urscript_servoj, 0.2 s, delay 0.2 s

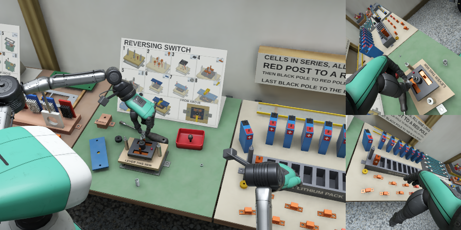R joints 74 65 -39 109 -113 89 -147, 535 -308 1069, 0 0 -100, 100 0 0, 96, tips 15 -12 123, 21 106 124, 4 106 125, -13 107 122, -28 104 102. L joints 118 57 -110 93 127 -60 -43, 524 186 977, -7 0 -100, -34 94 2, 2, tips 15 -34 125, 16 -58 126, 7 -45 64, -10 -42 58, -22 -40 53. Torso joints 224. Base. Camera -41 -550 1926, 50 52 -69, 68 -73 -5
servoj([1.2864, 1.1398, -0.6871, 1.8980, -1.9761, 1.5548, -2.5674]) # right
rq_move(0) # right
set_thumb([0.015, -0.012, 0.123]) # right
set_index([0.021, 0.106, 0.124]) # right
set_middle([0.004, 0.106, 0.125]) # right
set_ring([-0.013, 0.107, 0.122]) # right
set_little([-0.028, 0.104, 0.102]) # right
servoj([2.0546, 0.9878, -1.9198, 1.6196, 2.2192, -1.0527, -0.7530]) # left
rq_move(249) # left
set_thumb([0.015, -0.034, 0.125]) # left
set_index([0.016, -0.058, 0.126]) # left
set_middle([0.007, -0.045, 0.064]) # left
set_ring([-0.010, -0.042, 0.058]) # left
set_little([-0.022, -0.040, 0.053]) # left
set_torso([0.224])
set_base([0.000, 0.000, 0.0000])

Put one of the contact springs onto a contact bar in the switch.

servoj([2.0559, 1.0168, -1.9205, 1.6585, 2.1989, -1.0182, -0.7457]) # left
rq_move(255) # left
set_thumb([0.016, -0.042, 0.122]) # left
set_index([0.017, -0.051, 0.123]) # left
set_ring([-0.010, -0.041, 0.058]) # left
set_little([-0.021, -0.040, 0.053]) # left
set_base([0.000, 0.000, 0.0003])
